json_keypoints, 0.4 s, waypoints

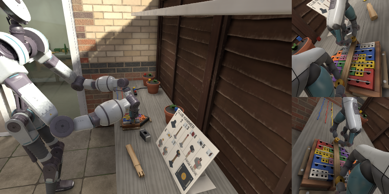R 716 -87 831, -1 0 -100, 40 92 -1, 8, tips 24 37 133, 27 76 135, 9 55 84. L 718 88 828, 1 3 -100, -62 79 2, 8, tips 25 -37 133, 26 -76 135, 9 -54 83. Base. Camera 569 -1225 1571, 19 89 -42, 98 -20 2
{"right": {"points": [716.8, -86.3, 950.7, 710.2, -99.3, 830.8, 721.3, -74.0, 830.6], "thumb": [24.2, 37.2, 132.8], "index": [26.6, 75.9, 134.7], "middle": [8.9, 54.6, 84.5]}, "left": {"points": [716.8, 84.7, 948.2, 709.0, 98.7, 828.5, 726.1, 76.7, 828.1], "thumb": [25.4, -37.1, 132.6], "index": [26.4, -76.4, 135.0], "middle": [8.9, -54.3, 83.4]}, "base": [0.0, 0.0, 0.000]}

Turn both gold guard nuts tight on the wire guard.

{"right": {"points": [713.2, -90.2, 948.8, 704.2, -92.8, 828.8, 722.8, -85.5, 828.9], "thumb": [25.1, 43.2, 130.9], "index": [27.8, 70.1, 132.9], "middle": [8.9, 55.9, 79.6]}, "left": {"points": [718.2, 84.6, 948.7, 720.0, 95.1, 828.8, 717.7, 75.3, 828.7], "thumb": [24.4, -43.1, 131.6], "index": [27.4, -70.5, 133.0], "middle": [8.9, -55.3, 80.4]}, "base": [0.1, 0.1, 0.000]}
